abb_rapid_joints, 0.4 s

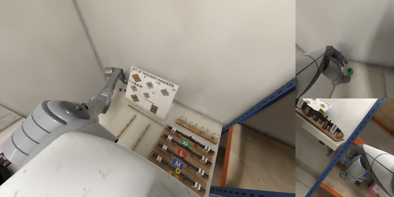R joints -2 59 -116 91 -83 -95 149, 99 -329 812, 49 5 -87, 87 7 49, 26, tips 15 30 134, 25 71 135, 6 72 136, -11 72 131. L joints 24 36 18 55 31 -51 17, 654 678 904, 19 -24 -95, -77 -63 0, 38, tips 14 -24 134, 26 -78 136, 7 -78 135, -11 -43 71. Torso joints 901. Base. Head 33 51. Camera 118 42 1594, 53 34 -78, 55 -84 0
T_ROB_R: MoveAbsJ [-1.7,58.9,-116.1,91.1,-83.4,-94.9,148.7], vmax, fine, tool0;
T_ROB_R: g_MoveTo 25.6;
T_ROB_R: Set_thumb [15.1,29.6,134.1];
T_ROB_R: Set_index [25.1,71.2,135.3];
T_ROB_R: Set_middle [6.5,71.6,135.5];
T_ROB_R: Set_ring [-11.1,72.1,131.2];
T_ROB_L: MoveAbsJ [24.2,35.5,17.6,54.7,31.1,-50.9,17.4], vmax, fine, tool0;
T_ROB_L: g_MoveTo 37.9;
T_ROB_L: Set_thumb [14.2,-23.9,133.8];
T_ROB_L: Set_index [25.9,-78.0,135.6];
T_ROB_L: Set_middle [6.6,-77.9,135.3];
T_ROB_L: Set_ring [-10.6,-43.4,70.8];
Set_torso [900.5];
Set_base [0.0,0.0,0.0];
Set_head [33.1,50.9];

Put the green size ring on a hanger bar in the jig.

T_ROB_R: g_MoveTo 25.7;
T_ROB_R: Set_thumb [15.3,30.1,134.2];
T_ROB_L: MoveAbsJ [25.8,35.4,16.7,51.6,30.6,-49.0,17.1], vmax, fine, tool0;
T_ROB_L: Set_thumb [14.4,-24.5,133.9];
T_ROB_L: Set_ring [-10.6,-43.7,70.4];
Set_base [0.2,0.0,0.0];
